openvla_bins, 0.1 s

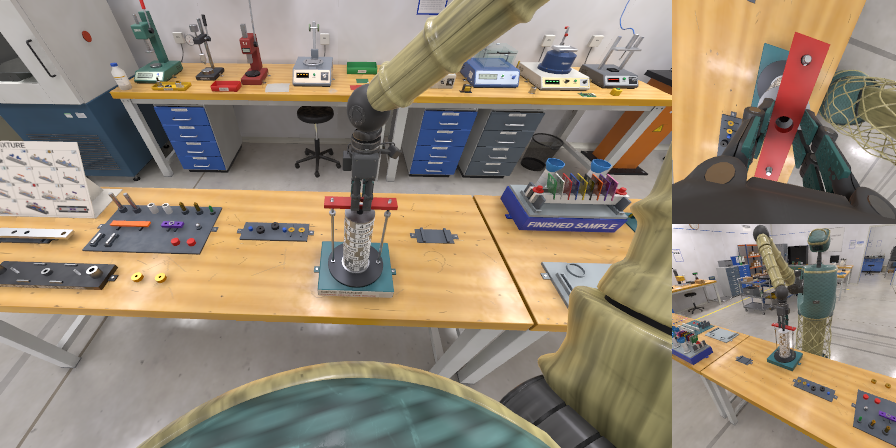R 64 -66 689, 0 70 72, -3 72 -70, 36. Base. Head -15 46. Camera 782, 0 -69 -72

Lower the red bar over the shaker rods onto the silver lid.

128 131 131 128 128 128 46 128 128 128 128 128
